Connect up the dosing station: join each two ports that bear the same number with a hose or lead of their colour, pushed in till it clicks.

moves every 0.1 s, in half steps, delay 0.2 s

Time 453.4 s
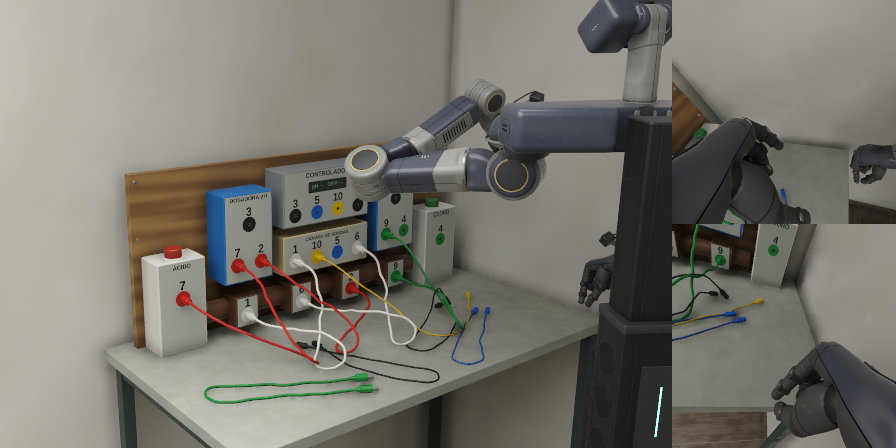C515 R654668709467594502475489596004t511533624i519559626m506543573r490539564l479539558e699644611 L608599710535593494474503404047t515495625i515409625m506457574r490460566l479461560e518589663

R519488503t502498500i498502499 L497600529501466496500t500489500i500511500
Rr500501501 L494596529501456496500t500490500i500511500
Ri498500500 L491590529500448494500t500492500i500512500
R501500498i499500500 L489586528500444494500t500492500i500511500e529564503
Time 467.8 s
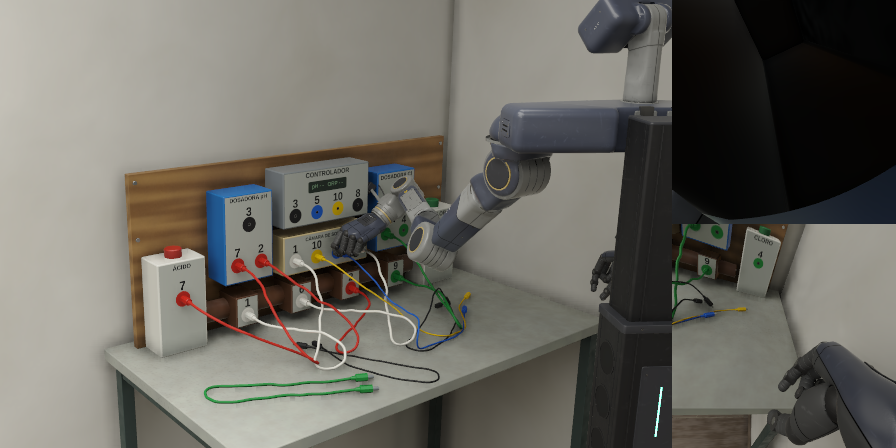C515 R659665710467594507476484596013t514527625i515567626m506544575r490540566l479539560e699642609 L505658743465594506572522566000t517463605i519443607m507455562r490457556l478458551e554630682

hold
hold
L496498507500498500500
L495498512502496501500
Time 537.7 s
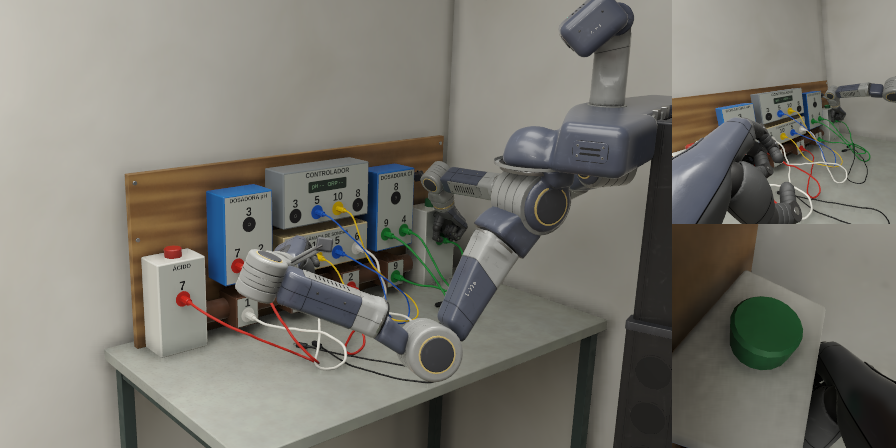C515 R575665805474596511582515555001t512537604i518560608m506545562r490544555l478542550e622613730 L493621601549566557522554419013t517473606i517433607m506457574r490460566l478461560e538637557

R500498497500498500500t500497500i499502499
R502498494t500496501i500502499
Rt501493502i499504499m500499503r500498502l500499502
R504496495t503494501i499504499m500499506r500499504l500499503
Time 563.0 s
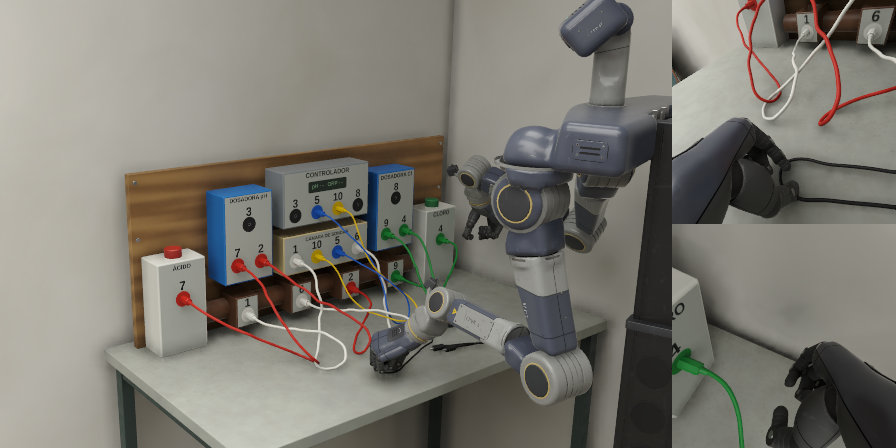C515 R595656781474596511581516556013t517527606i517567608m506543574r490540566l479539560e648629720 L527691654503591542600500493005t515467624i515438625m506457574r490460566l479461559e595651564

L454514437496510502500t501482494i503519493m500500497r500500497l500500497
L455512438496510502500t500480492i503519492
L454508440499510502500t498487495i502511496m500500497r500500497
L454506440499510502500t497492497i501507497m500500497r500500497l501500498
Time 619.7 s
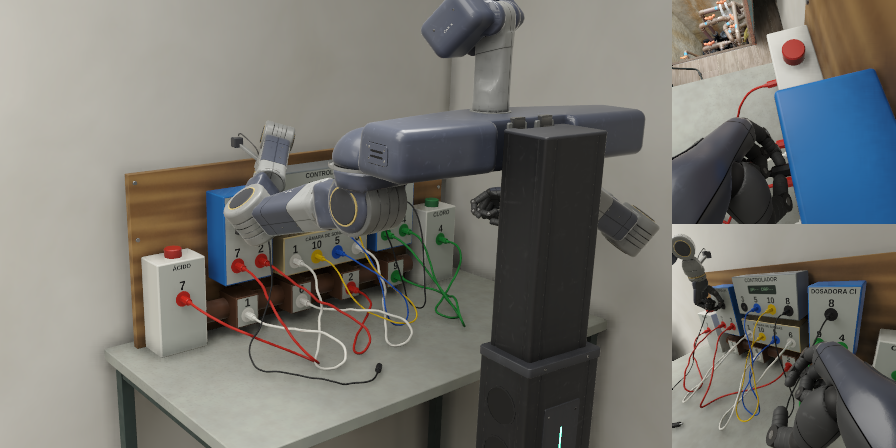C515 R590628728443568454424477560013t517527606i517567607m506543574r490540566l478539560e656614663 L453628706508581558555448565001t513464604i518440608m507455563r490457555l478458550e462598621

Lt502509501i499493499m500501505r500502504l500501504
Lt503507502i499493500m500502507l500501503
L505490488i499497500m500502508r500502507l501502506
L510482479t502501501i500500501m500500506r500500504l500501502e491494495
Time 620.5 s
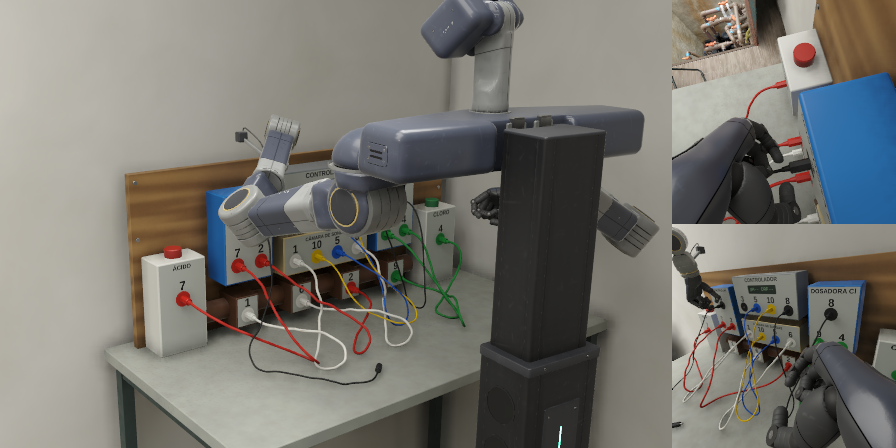C515 R590628727443568453424477560013t517527606i517567607m506543574r490540566l478539560e656614663 L458622699508581558555448565013t516473606i517433608m507456573r490459563l478460556e459598618

L515490479r500500502l500500502
hold
L500500497r500501501l501500501
Lr500501501
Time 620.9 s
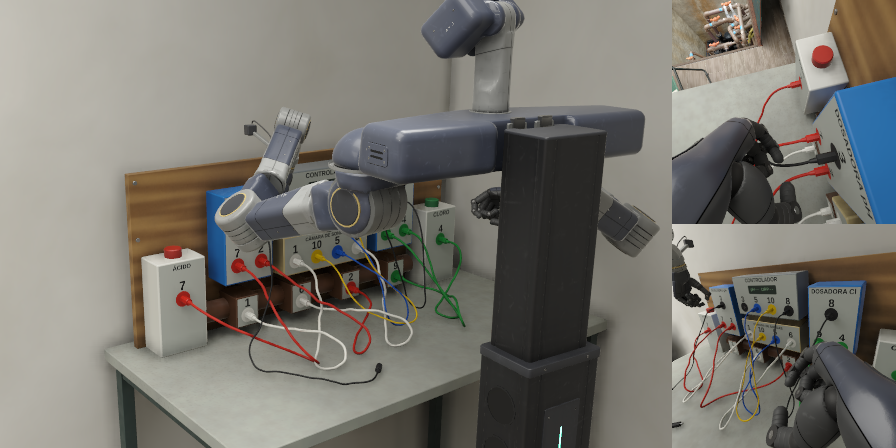C515 R590628727443568454424477560013t517527606i517567607m506543574r490540566l478539560e656614663 L461619694508581558555448565013t517473606i517433608m507456574r490459565l478460559e458600617

L500498494
L505502488500506500500
L511508481502514501500
L520514467506524505500
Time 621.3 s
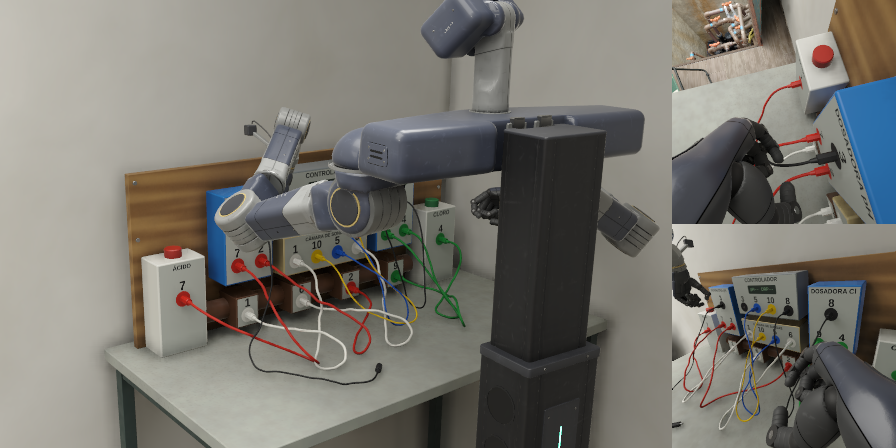C515 R590628727443568453424477560013t517527606i517567607m506543574r490540566l478539560e656614663 L462620694509581558556448564013t517473606i517433608m507456574r490460566l479460559e458600616

L527520452509534505500e479538448
L534526442510540506500e476544435
L538528440510544506500e482548429
L539530439512548505500e488550424
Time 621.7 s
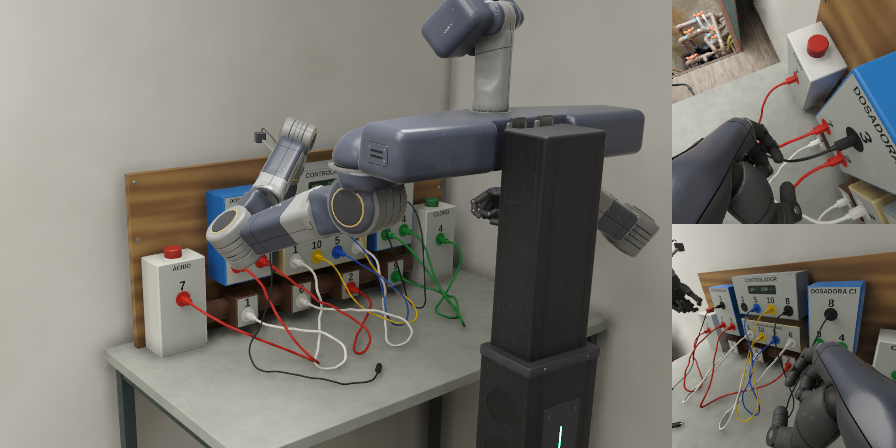C515 R590628727443568453424477560013t517527606i517567607m506543574r490540566l478539560e656614663 L468624685519578560571447546013t517473606i517433608m507456574r490460566l479460559e454608605

L539528439513548503500e494550418
L539528439513546503500e500552413
L539528439513546500500e509550413
L541532440513546500500e517550409
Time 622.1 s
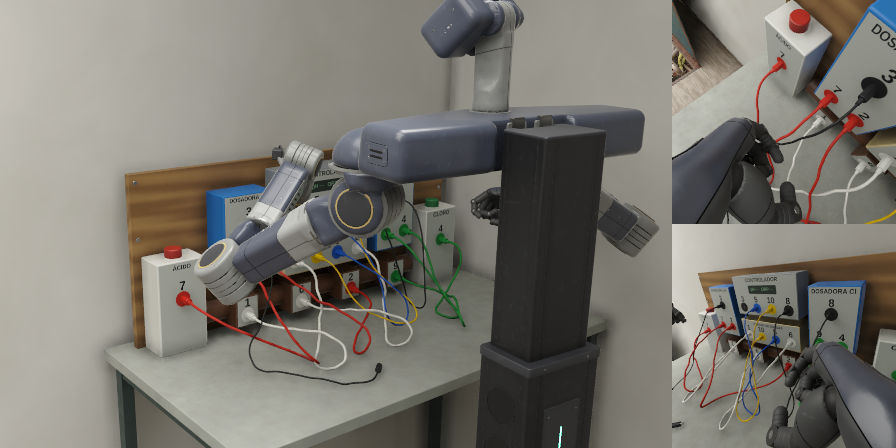C515 R590628727443568453424477560013t517527606i517567607m506543574r490540566l478539560e656614663 L478630672537573557584447513013t517473606i517433608m507456574r490460566l479460559e452619588

L542534444511544502500e527548413
L550542454510534506500e535544428
L561556463508524512500e538540446
L572570475503512521500e537536472
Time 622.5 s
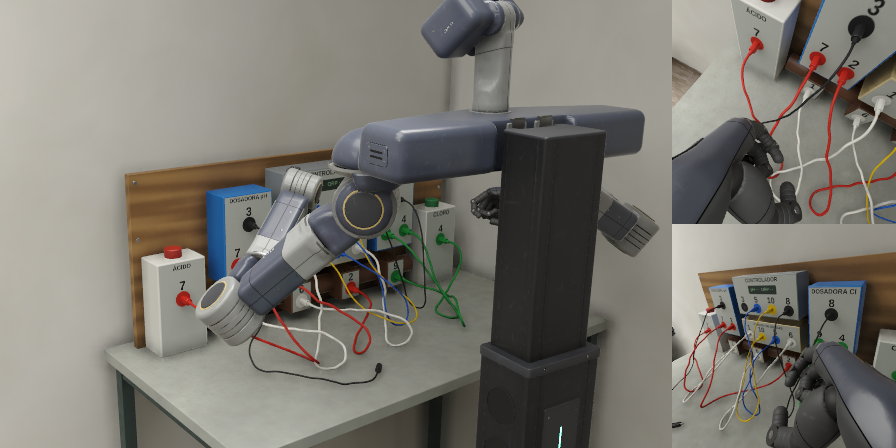C515 R590628727443568454424477560013t517527606i517567607m506543574r490540566l478539560e656614663 L488638660552570549584449482013t517473606i517433608m507456574r490460566l479460559e458630569

L580580484502502528500e535530499
L584584488502498531500e531528522
L587586488501496533500e533530541
L586586489501494533500e547534553
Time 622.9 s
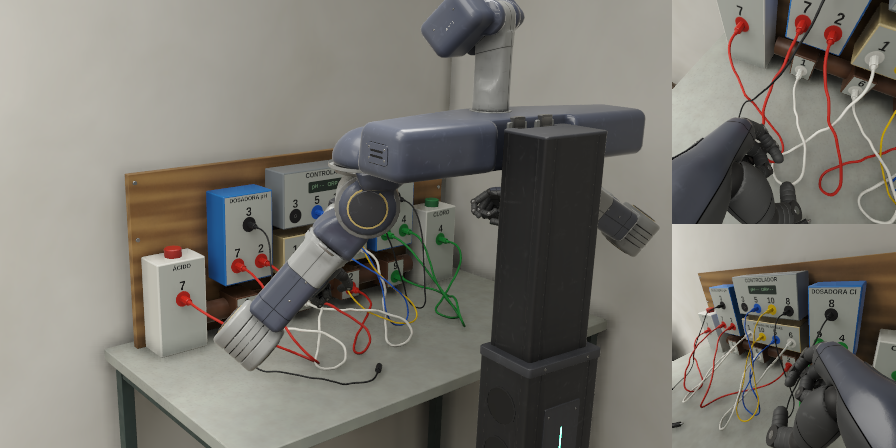C515 R590628727443568453424477560013t517527606i517567607m506543574r490540566l478539560e656614663 L505655656541577549591467476013t517473606i517433608m507456574r490460566l479460559e466637567

L584586491501494533500e564538552
L577580490501494530500
L569570490501494527500
L550550490500496521500
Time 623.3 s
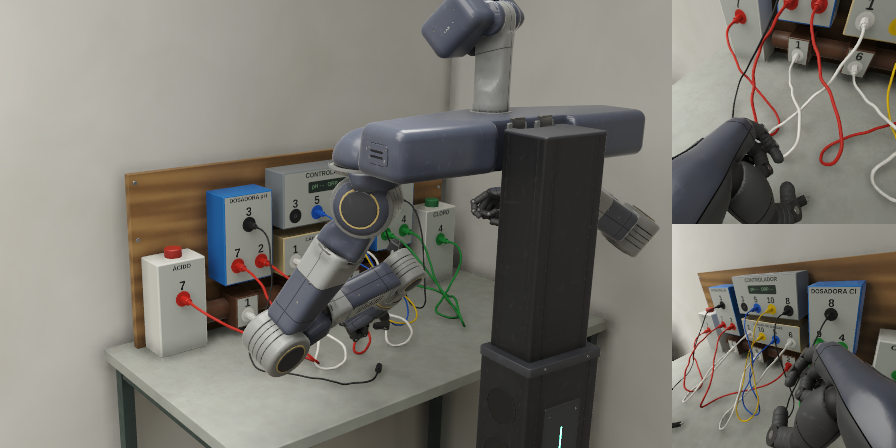C515 R590628727443568453424477560013t517527606i517567607m506543574r490540566l478539560e656614663 L522674655519584550597489480013t517473606i517433608m507456574r490460566l479460559e479645577

L531532492500498513500
L511514496
L501504498
hold
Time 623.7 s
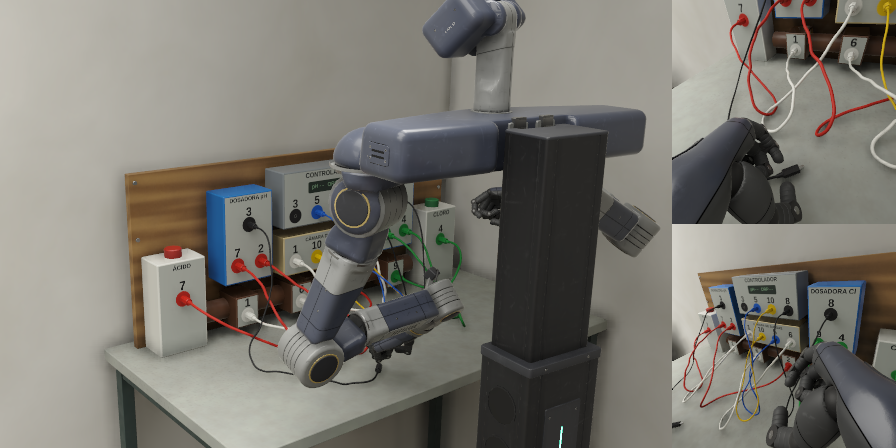C515 R590628727443568454424477560013t517527606i517567607m506543574r490540566l478539560e656614663 L530682654509586550598500483013t517473606i517433608m507456574r490460566l479460559e490650578

hold
hold
hold
L494508500
L486518504502498501500
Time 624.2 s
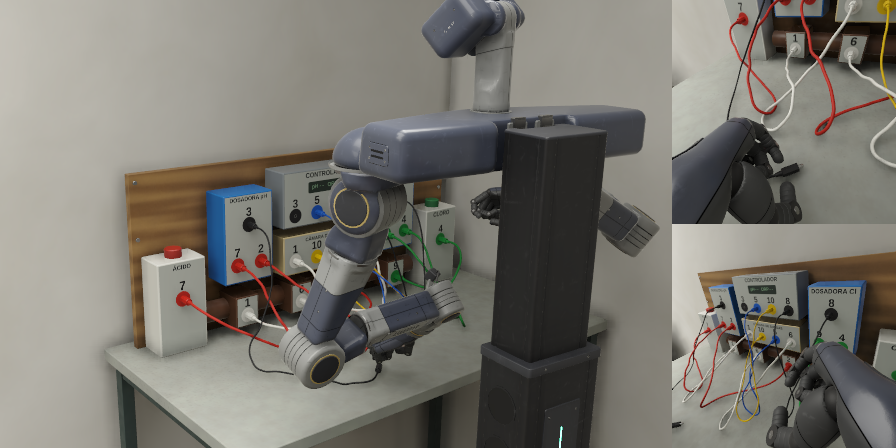C515 R590628727443568453424477560013t517527606i517567607m506543574r490540566l478539560e656614663 L530682654509586550598500482013t517473606i517433608m507456574r490460566l479460559e490650578

L478530510
L477540512500498500500
L481540507
L487534502500498500500t500496500i500504500
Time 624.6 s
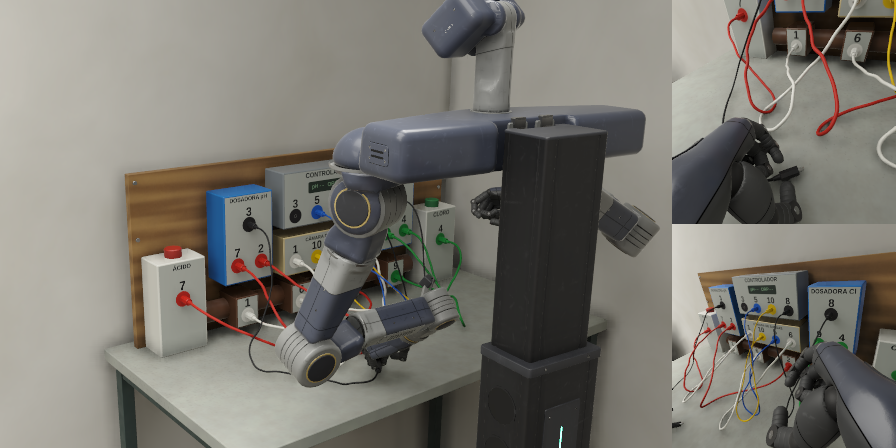C515 R590628727443568454424477560013t517527606i517567607m506543574r490540566l478539560e656614663 L526689656508586551599500484013t517473606i517433608m507456574r490460566l479460559e488649578

L494526500t500495500i500505500
L500518497i500505500
L500508497i501505500
Li501505500
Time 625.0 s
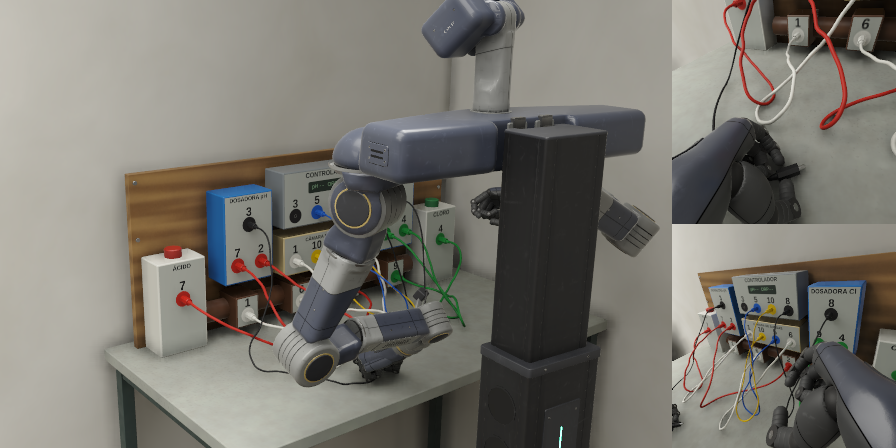C515 R590628727443568454424477560013t517527606i517567607m506543574r490540566l478539560e656614663 L524695657508586551599500485007t517469606i518437608m507456574r490460566l479460559e488649578

Lt500499500i501505500
Lt500497500i500505500
Lt501495498i501506497r500500499
Lt502483491i503517489m500500497r500500498l500500498
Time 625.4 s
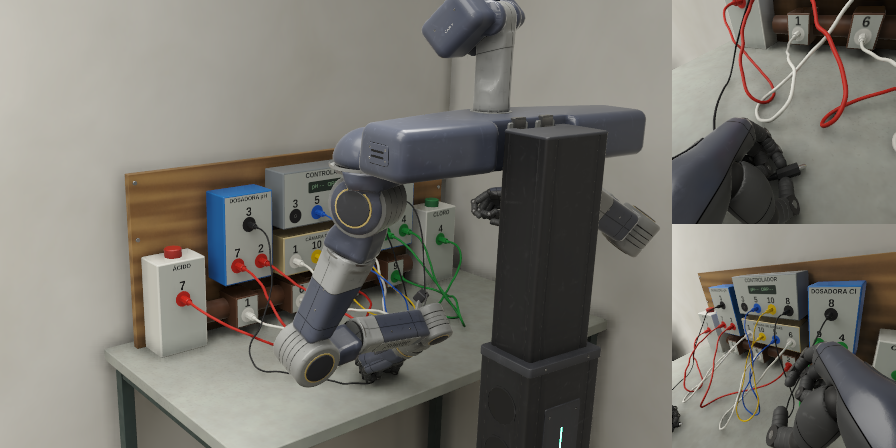C515 R590628727443568454424477560013t517527606i517567607m506543574r490540566l478539560e656614663 L524695657508586551599500485003t517467606i519442609m507456574r490460566l479460559e488649578

Lt504473481i506525479r500500497
Lt504471479i506526477m500500497r500500497l500500497
Li506526478m500500497r500500497
Lm500500497r500500497l501500498
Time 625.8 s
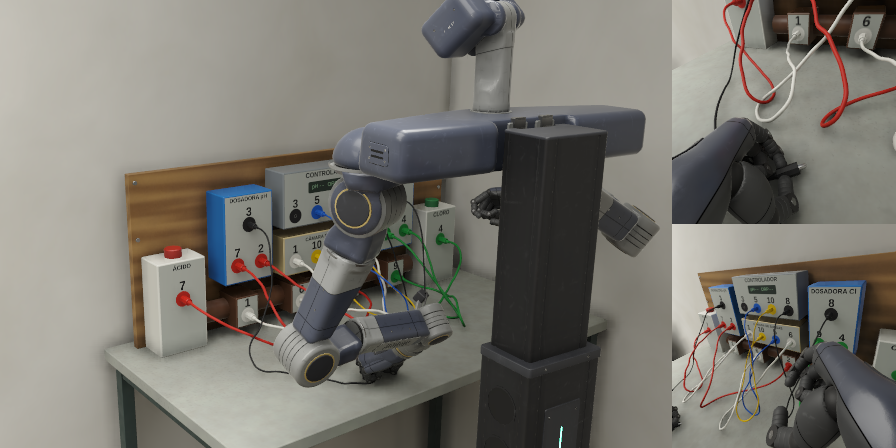C515 R590628727443568453424477560013t517527606i517567607m506543574r490540566l478539560e656614663 L524695657508586551599500485000t517465605i519444607m507456571r490460563l479460557e488649578

Li506526479m500500497r500500497l501499498
L500496497t504476484i506524483m500500497r500500497l500499498
L500488497t503480487i504521486m500500497l500500498
L498474499t503483490i504518489m500500497r500499497l500500498
L498452499t502486492i503516491m500500497l500499498
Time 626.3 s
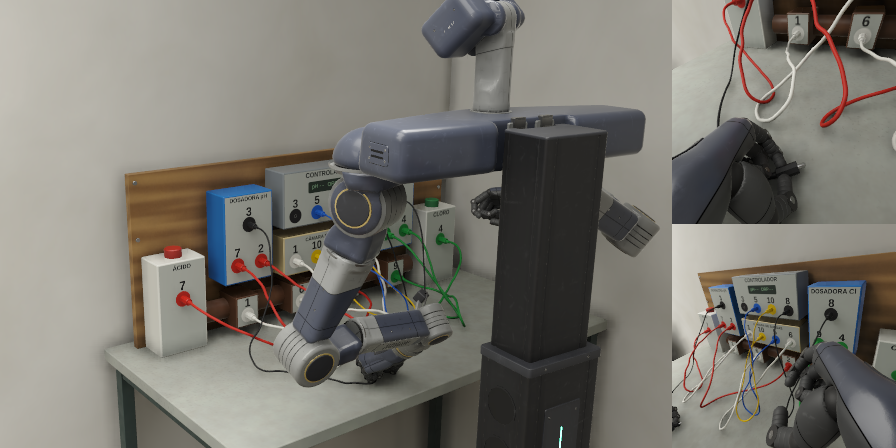C515 R590628727443568454424477560013t517527606i517567607m506543574r490540566l478539560e656614663 L524695657508586551599500484000t517464606i519444608m507456567r491460559l479459554e488649578

L496434502501500496500m500500497l500499498
L491420511500498487500m500499498r499499499e497500503
L483414523498494477500e506502502
L476414535499490465500t503484491i503516490r499499499l500499499e513504506
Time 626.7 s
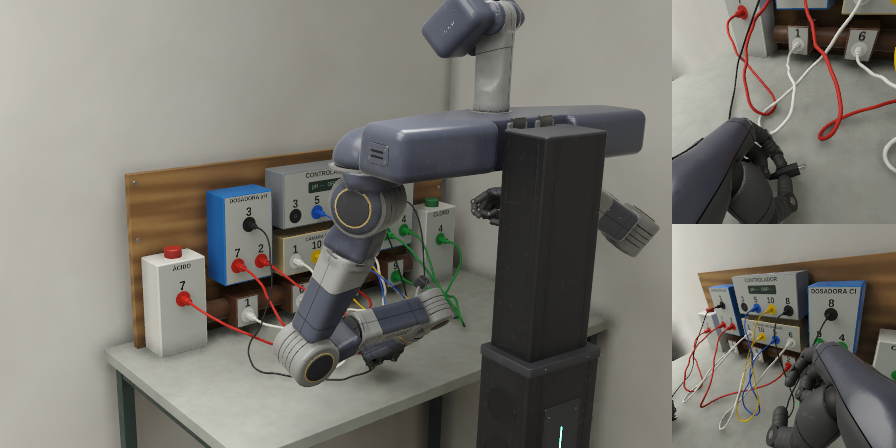C515 R590628727443568453424477560013t517527606i517567607m506543574r490540566l478539560e656614663 L524683658510586551599498485000t517465606i519444608m507456563r491459557l479459552e487649578

L468418546499488452500t503481489i503519488r500498499e504498520
L463420555501486446500t504478486i505521485e487490536
L461420558503484444500t504475483i505523482e474480549
L459422560503482444500t505473481i506525480e467474554
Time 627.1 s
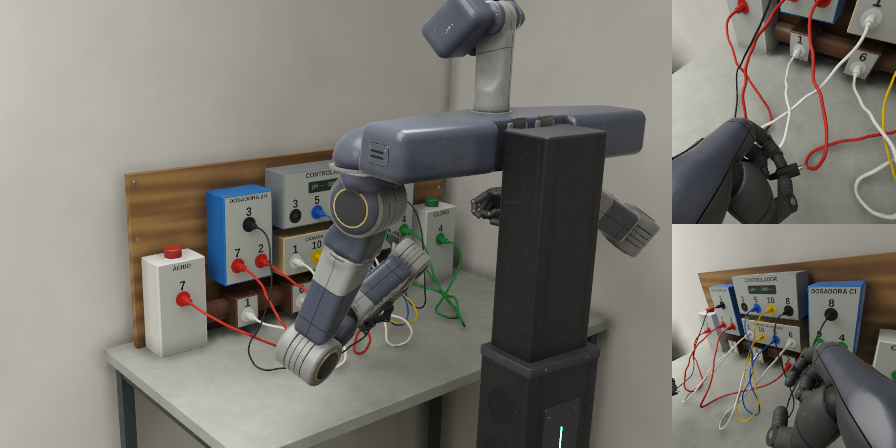C515 R590628727443568454424477560013t517527606i517567607m506543574r490540566l478539560e656614663 L519665666531580551595468493001t517465606i519444608m507455563r490458556l478458551e487648582

L458422561503478447500t505471478i507527477e466468558
L457424566502472457500i507527476e468462568
L453426570500468466500t505471478e472454576
L449428578498462475500e478444581
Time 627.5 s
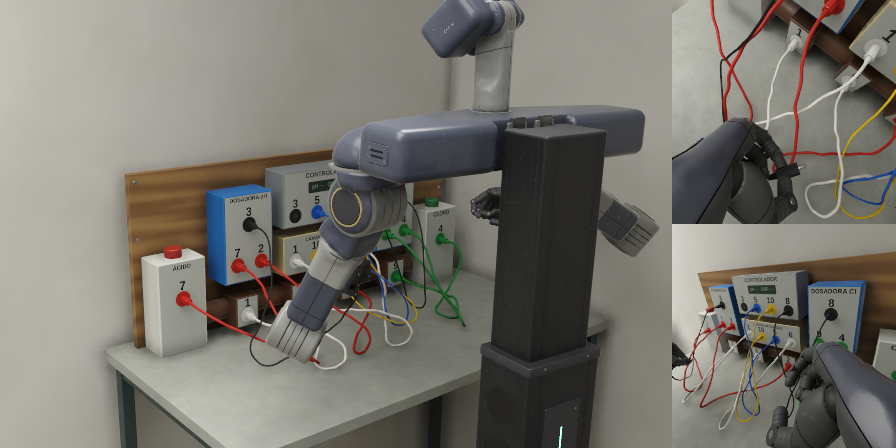C515 R590628727443568454424477560013t517527606i517567607m506543574r490540566l478539560e656614663 L511647681551563559575434505000t517465606i519444608m507455563r490457556l478458550e480641596

L447432581497458482500e485436582
L448438579497458485500e493436576
L448446576499462486500e497440566
L450462571502472489500
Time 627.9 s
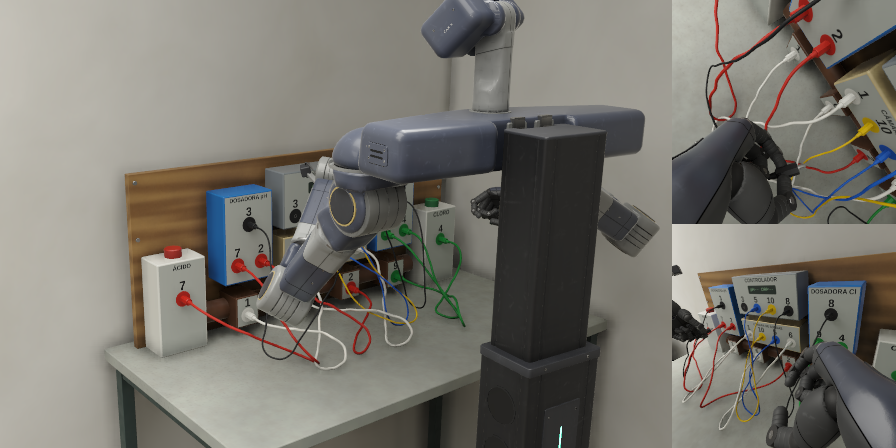C515 R590628727443568454424477560013t517527606i517567607m506543574r490540566l478539560e656614663 L500632699542556571558423526000t516464606i519444608m507455563r490457556l478458550e477628613

L452482562501482493500
L457500550501490498500
L465508538
L475508526
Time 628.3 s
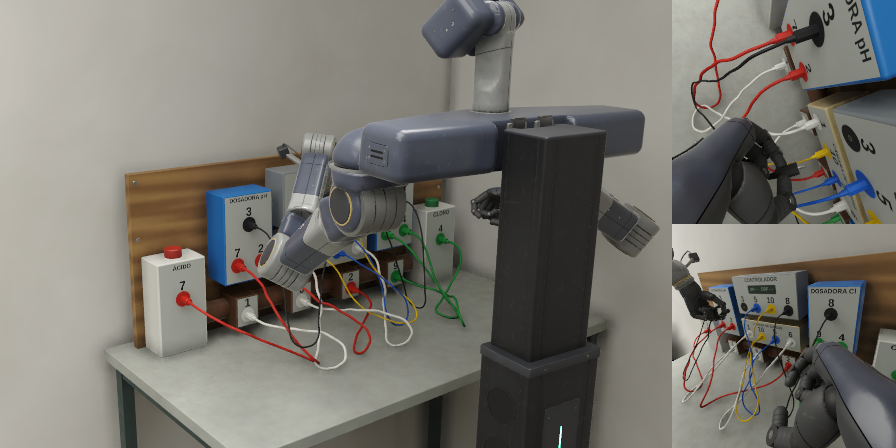C515 R590628727443568454424477560013t517527606i517567607m506543574r490540566l478539560e656614663 L489626715533553578546419536000t516464606i519444608m507455563r490457556l478458550e477618622

L485506514i507528477
L492502503t505475483i506525481m500499499
L497500497t504479486i505522485m500499498r499499498l500499499
Lt504483489i504518488
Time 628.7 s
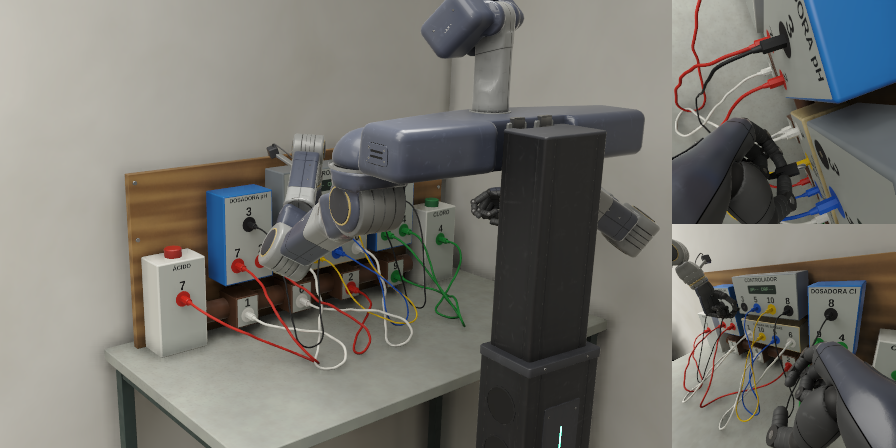C515 R590628727443568454424477560013t517527606i517567607m506543574r490540566l478539560e656614663 L485628721532553579546419536000t516464606i519444608m507455563r490457556l478458550e477616624

Lt503485492i503515491l500500499
Lm500500501r500500501l500501500
L497498500497498495500
L495496503488496490500
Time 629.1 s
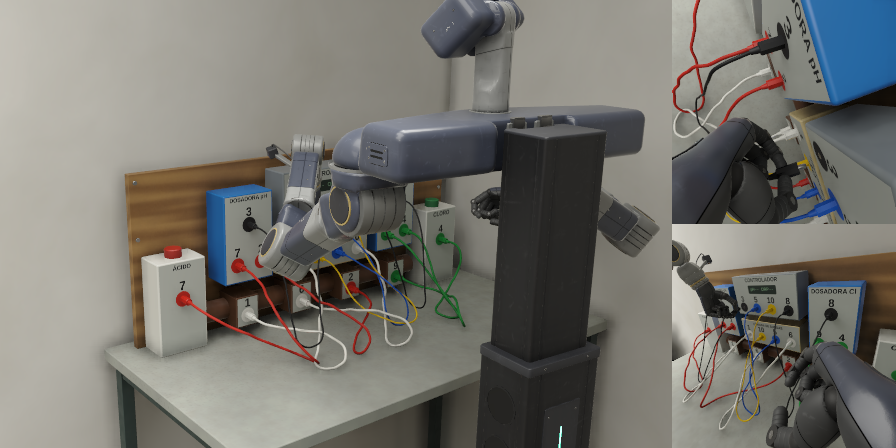C515 R590628727443568454424477560013t517527606i517567607m506543574r490540566l478539560e656614663 L484628721532553579546419536001t517465606i519444608m507454561r489456554l478457549e477617623

L490496505485494487500
L490496505485494487500
L492496503489496491500
L493498502
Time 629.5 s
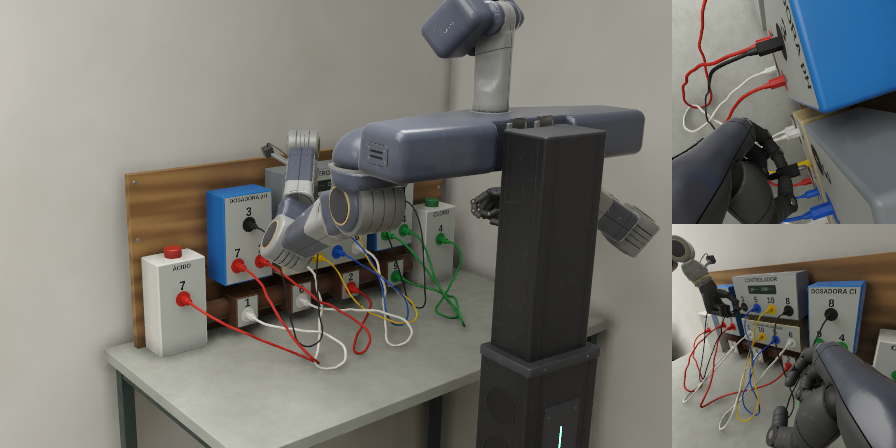C515 R590628727443568454424477560013t517527606i517567607m506543574r490540566l478539560e656614663 L483628722533557575538419545001t517465606i519444609m507454562r490456555l477458550e478611628

L495500503
L495498503
L495496503
L496498502
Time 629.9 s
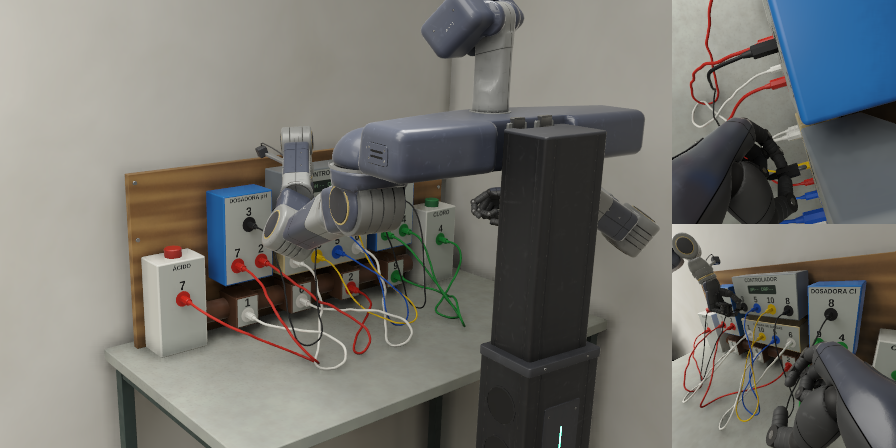C515 R590628727443568454424477560013t517527606i517567607m506543574r490540566l478539560e656614663 L482628723534559573536420548001t517465606i519444609m507454562r490456555l477458550e478608629

L496498502
L495498503
L493498505t503482490i503517489m500501501l501500501
L493498505t504479487i504520486
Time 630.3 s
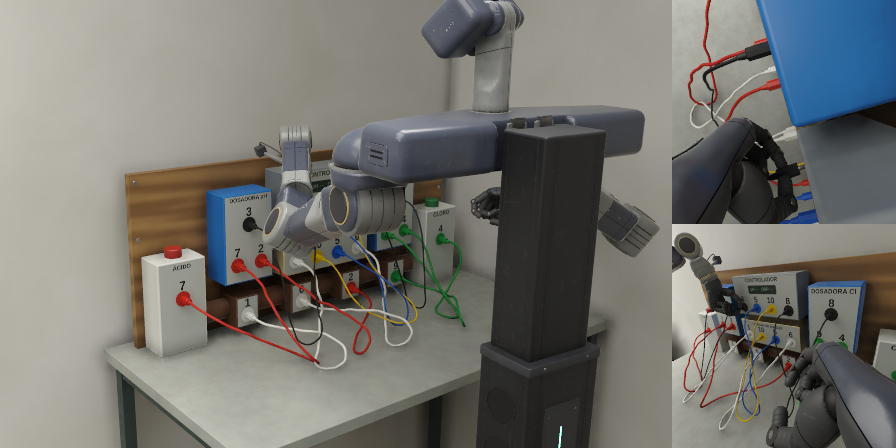C515 R590628727443568454424477560013t517527606i517567607m506543574r490540566l478539560e656614663 L481627724534559573536420548001t517465606i519444609m507454562r490456555l477458550e479607630

L493498505t505477485i505522483
Lt505474483i505524481
Lt506472480i507526478
Lt506471478i507527476
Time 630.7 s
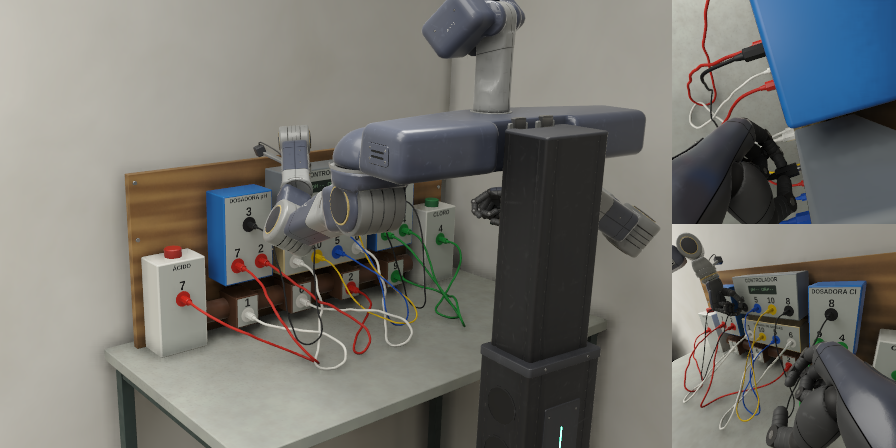C515 R590628727443568454424477560013t517527606i517567607m506543574r490540566l478539560e656614663 L481627725534559573536420548000t516465606i519444608m507455563r490456556l478458550e479606630

hold
L493498502500498500500i507528477
L492498506t506472479
L489496509498496499500
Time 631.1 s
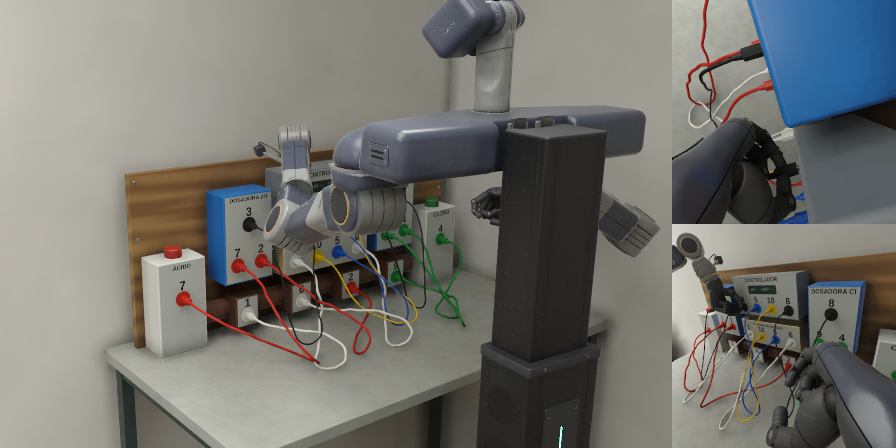C515 R590628727443568454424477560013t517527606i517567607m506543574r490540566l478539560e656614663 L481627725534559573536420548000t516464605i519443608m507455563r490456556l478458550e479606630

L488496511497496497500
L487496512
L484496515498496499500
L484496515
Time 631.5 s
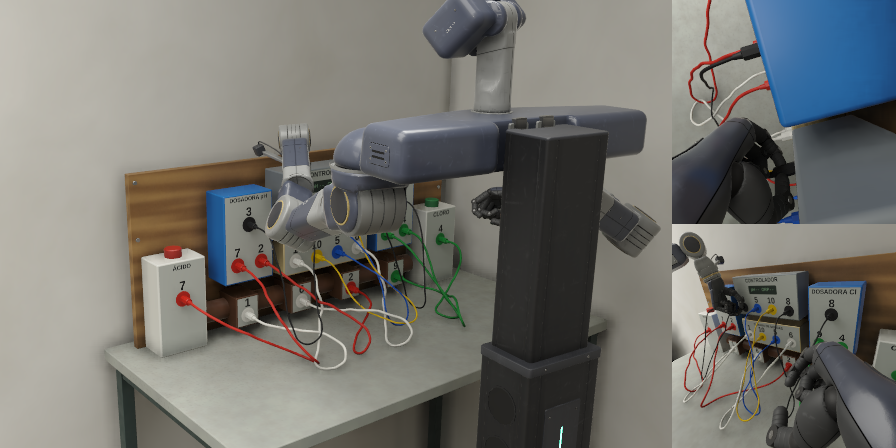C515 R590628727443568454424477560013t517527606i517567607m506543574r490540566l478539560e656614663 L480627726533560573533420551000t515462605i518442608m507455563r490456556l478458550e480603632

hold
L488496508
hold
hold
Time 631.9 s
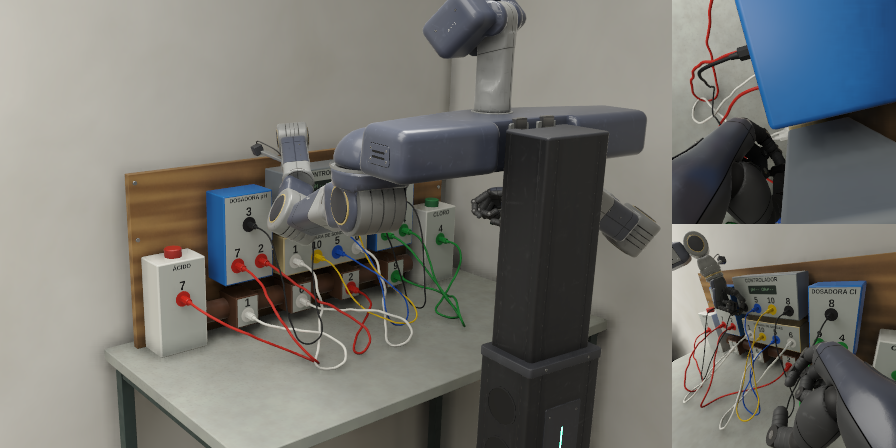C515 R590628727443568454424477560013t517527606i517567607m506543574r490540566l478539560e656614663 L480627727533561572532421552000t513461604i518441608m507455563r490456556l478458550e480602633

L492496503t507479486i506526482
L494496500t503491496i502512495
L497498497t500501500i500500501
L498498496t500502500i500498500
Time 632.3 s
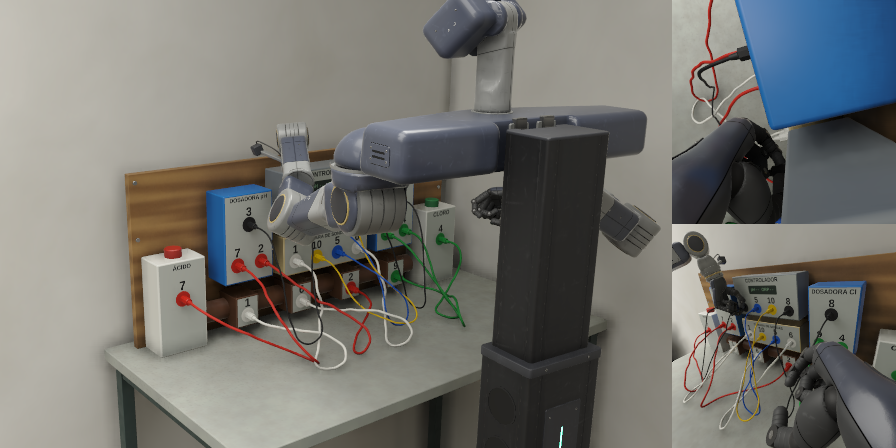C515 R590628727443568454424477560013t517527606i517567607m506543574r490540566l478539560e656614663 L479627727532561573532421552000t513461604i518441608m507455563r490456556l478458550e480602633

L500498497t500503499i500497499
Lt501504500i500497499
Lt502509503i499493499m500501505r500501502l500501501
L501496493t503508502i499495499m500501506r500503504l501502505
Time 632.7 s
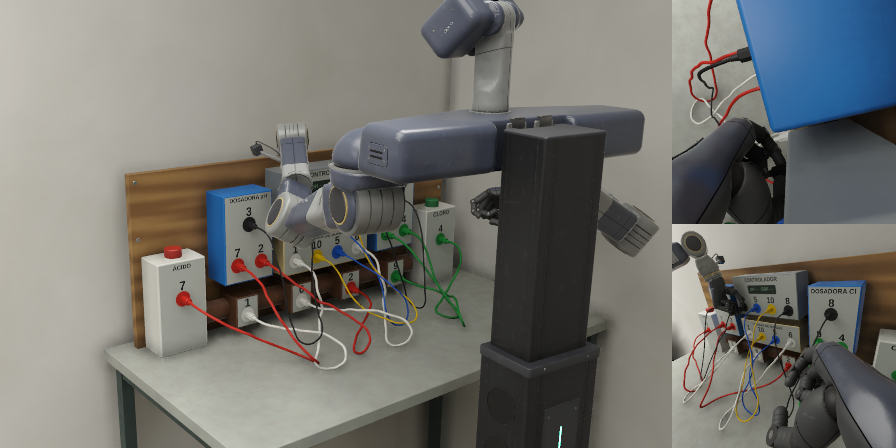C515 R590628728443568453424477560013t517527606i517567607m506543574r490540566l478539560e656614663 L479627727532560573532420551003t513464604i518438609m507455563r490456556l478458550e480603632

L505492488t503505501i500498499m500500506r500502507l501503505e496498499
L510486482m500500506r500501504l501502506e493500496
L519476472m499500505r500500502l500500503
L531472458t501500500r500500502l500500503
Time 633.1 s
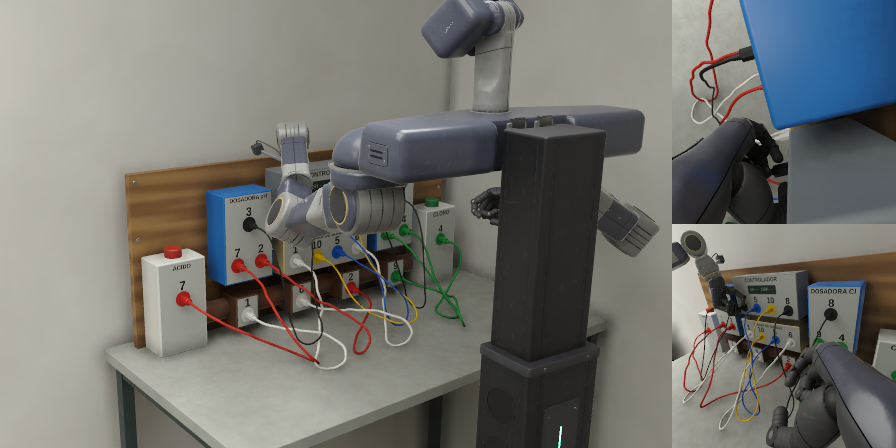C515 R590628727443568454424477560013t517527606i517567607m506543574r490540566l478539560e656614663 L480626726532560573532421551013t516472606i517433608m507456569r490459561l478461555e479604631

L544478443m500500502
L552490434498500499500r500500502
L544494443r500500502l501500501
L529498457
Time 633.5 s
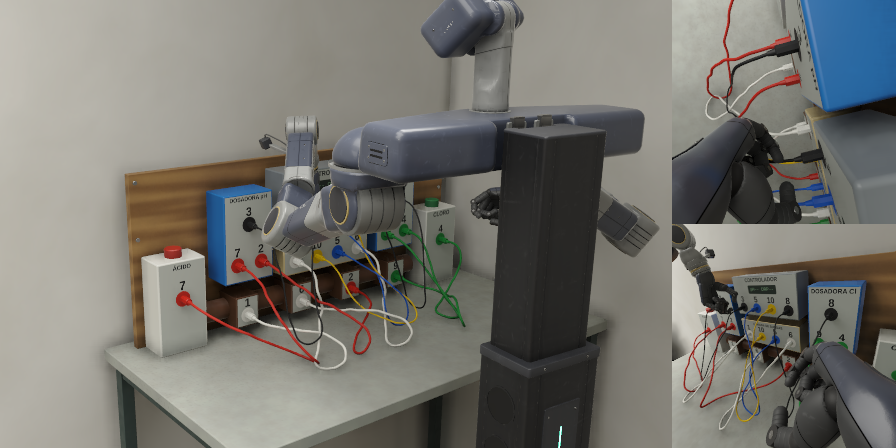C515 R590628727443568453424477560013t517527606i517567607m506543574r490540566l478539560e656614663 L488622716532560573532421551013t517472606i518433608m506456574r490459564l478461559e479611628

L514500478
Lr500501501
L500498497
hold
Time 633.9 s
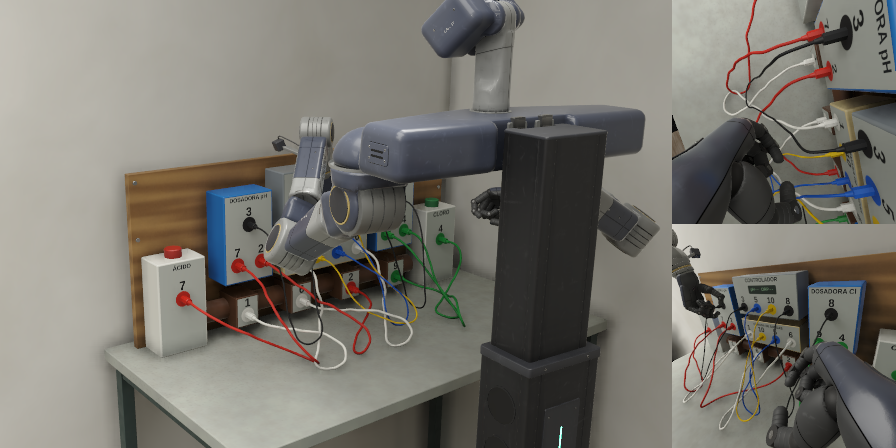C515 R590628727443568453424477560013t517527606i517567607m506543574r490540566l478539560e656614663 L493621709532561573532421552012t517472606i518433608m506456574r490459565l479461559e479615626

L500498494t500505500i499496500
L500496484499506502500t498513502i498488501e490496497
L501494472496512505500t497517509i498483509
L503488453495522509500e479496490
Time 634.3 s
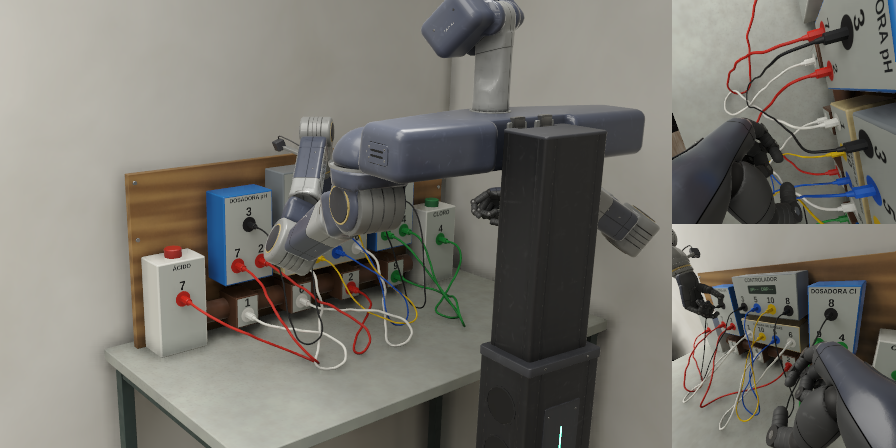C515 R590628727443568453424477560013t517527606i517567607m506543574r490540566l478539560e656614663 L494621708533561572533421552020t517477607i517429608m506456574r490460566l479461559e478615626

L505482436492530512500e449480477
L501482425490536518500t499503502e418454464
L497486421490542521500e413440457
L490492426492544522500t501500500e427448456
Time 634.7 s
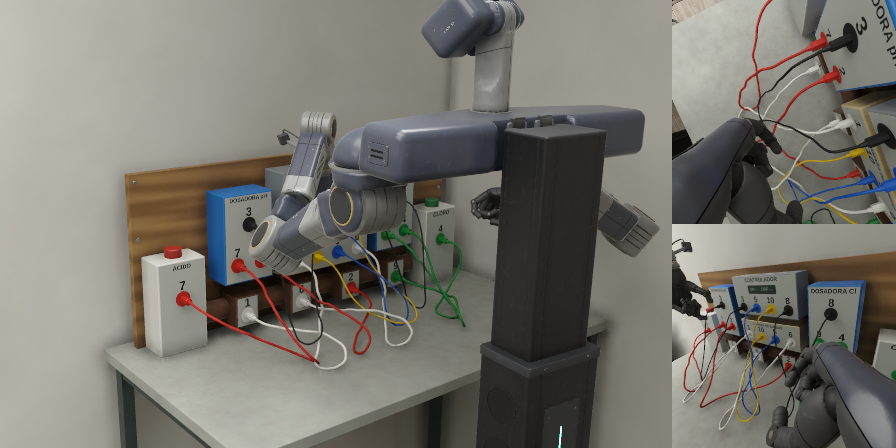C515 R590628727443568453424477560013t517527606i517567607m506543574r490540566l478539560e656614663 L495619698540567563547426548039t514490615i515416616m506456574r490460566l479461559e473613623

L482496435493546523500t501500500e443456459
L478500442495546525500e447458455
L476500448498546524500e448450450
L475500447500546524500e449448440
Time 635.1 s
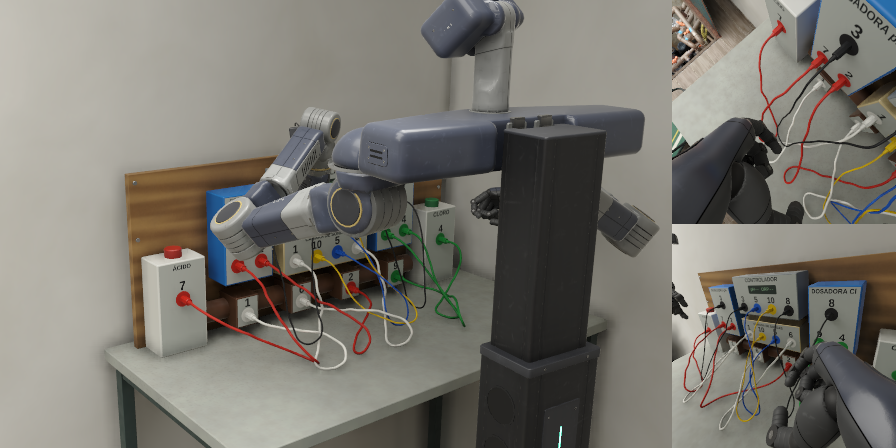C515 R590628727443568453424477560013t517527606i517567607m506543574r490540566l478539560e656614663 L492618681545578543576441528040t515491615i515416616m506456574r490460566l479461559e454600611

L474500444505548522500e455460433
L474502444507548522500e465484430
L475502447510548522500e473498430
L475500447513548522500
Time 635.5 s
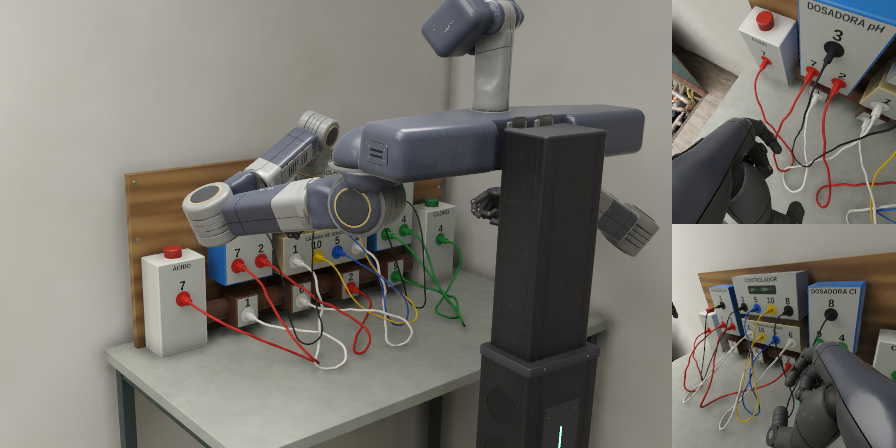C515 R590628727443568453424477560013t517527606i517567607m506543574r490540566l478539560e656614663 L486618669543585530590456497040t515491615i515416616m506456574r490460566l479461559e444592596

L476500445514548520500
L474502444516548519500
L474502444518548516500
L476502442520550514500e514542373
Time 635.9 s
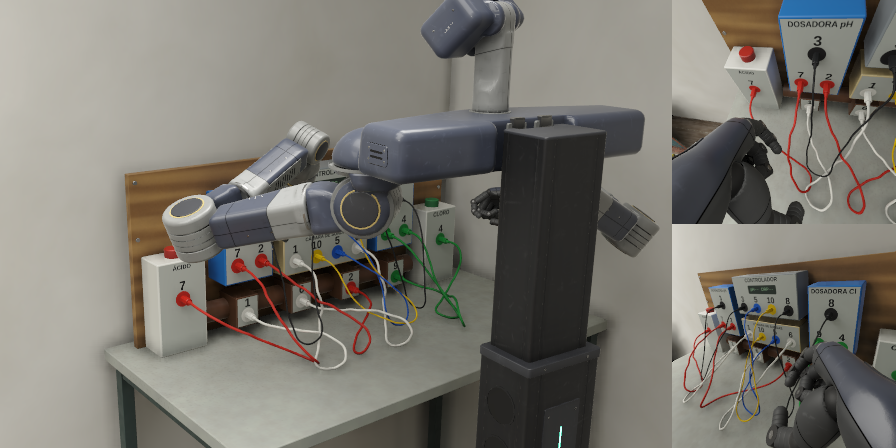C515 R590628727443568453424477560013t517527606i517567607m506543574r490540566l478539560e656614663 L480619657539589524587472460040t515491615i515416616m506456574r490460566l479461559e440596576

L474502444521550513500e529548364
L474504444523552510500
L474504444525552508500
L473504443523552507500
